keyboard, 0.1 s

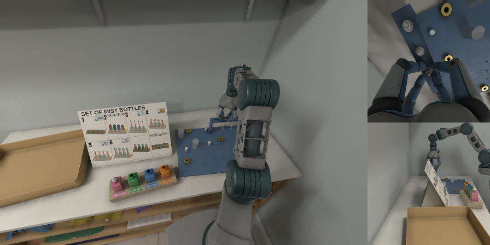R 247 590 653, 0 100 0, -87 0 -48, 27, tips 0 -23 157, 24 0 157, 0 23 157, -24 0 157. Base. Camera 720, 0 70 72, 100 0 0

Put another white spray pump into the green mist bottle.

> x5 thumb 0 4 0 index -4 0 0 middle 0 -4 0 ring 4 0 0
